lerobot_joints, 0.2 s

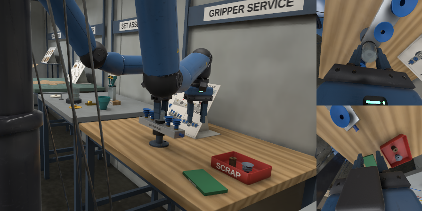R joints -7 10 97 0 -107 -37, 492 -166 168, 0 0 -100, 69 -72 0, 39. L joints -19 29 63 0 -92 -74, 578 44 135, 0 0 -100, 100 -5 0, 42. Torso joints 841. Base. Camera -384 -557 387, 83 53 -18, 55 -84 5
{"right_j1.pos": -7.0, "right_j2.pos": 10.2, "right_j3.pos": 96.6, "right_j4.pos": -0.1, "right_j5.pos": -107.0, "right_j6.pos": -36.9, "right_grip.pos": 42, "left_j1.pos": -19.0, "left_j2.pos": 28.6, "left_j3.pos": 63.3, "left_j4.pos": 0.0, "left_j5.pos": -91.6, "left_j6.pos": -73.9, "left_grip.pos": 45, "t1.pos": 841.4, "forward.pos": 0.0, "left.pos": 0.0, "turn_left.pos": 0.0}

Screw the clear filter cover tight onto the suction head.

{"right_j1.pos": -7.0, "right_j2.pos": 10.2, "right_j3.pos": 96.6, "right_j4.pos": -0.2, "right_j5.pos": -107.0, "right_j6.pos": -36.8, "right_grip.pos": 42, "left_j1.pos": -18.9, "left_j2.pos": 28.6, "left_j3.pos": 63.4, "left_j4.pos": 0.2, "left_j5.pos": -91.7, "left_j6.pos": -101.0, "left_grip.pos": 32, "t1.pos": 841.4, "forward.pos": 0.0, "left.pos": 0.1, "turn_left.pos": 0.0}
